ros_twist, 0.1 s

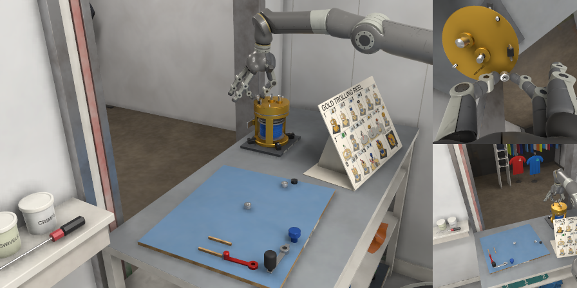R 870 -89 1007, 13 -4 -99, 68 73 7, 19, tips 0 -22 175, 30 100 175, 0 20 178, -30 100 174. Base. Camera 99 1320 1522, 52 -75 -41, -83 -56 -4

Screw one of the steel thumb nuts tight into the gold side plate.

twist: {linear: {x: 0.000, y: 0.000, z: 0.000}, angular: {x: -0.14, y: 0.00, z: 1.23}}
gripper: {position: 0.025}
thumb: {thumb_x: 0.000, thumb_y: 0.000, thumb_z: 0.000}
index: {index_x: 0.000, index_y: 0.000, index_z: 0.000}
middle: {middle_x: 0.000, middle_y: 0.010, middle_z: 0.000}
ring: {ring_x: 0.000, ring_y: 0.000, ring_z: 0.000}
cmd_vel: {linear: {x: 0.000, y: 0.000}, angular: {z: 0.00}}
